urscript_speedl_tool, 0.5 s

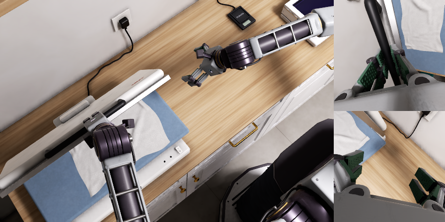R 46 1132 627, -60 77 24, 38 1 93, 111. L -248 959 355, -39 77 51, 47 64 -61, 17. Camera 1377, -4 93 38, 100 4 0

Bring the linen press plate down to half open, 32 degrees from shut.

speedl(in_tool([0.001, 0.000, 0.001, 0.00, 0.00, 0.00]), a=5) # right
rq_move(1) # right
speedl(in_tool([0.003, 0.083, 0.005, 0.02, 0.01, 0.01]), a=5) # left
rq_move(222) # left
